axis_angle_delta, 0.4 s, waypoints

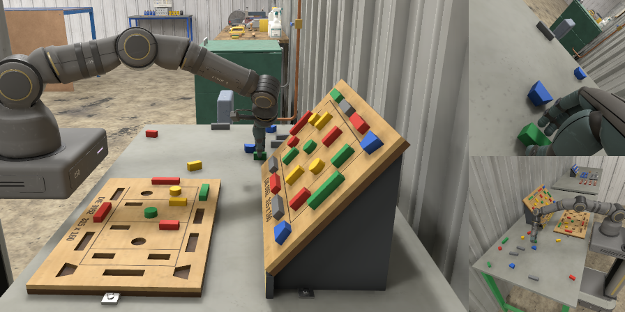R 585 223 26, 0 0 -100, 1 100 0, 23, tips 13 21 104, 18 57 105, 4 56 105. Base. Camera 564 -933 433, -4 94 -34, 100 4 -1

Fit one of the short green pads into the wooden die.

position: 0.0 0.0 -0.3; rotation: -0.06 -0.95 -0.31 0.1; gripper: 1.1; thumb: 0.0 0.6 0.0; index: 0.0 -0.6 0.0; middle: 0.0 -0.8 0.0
base: 0.0 0.0 0.0
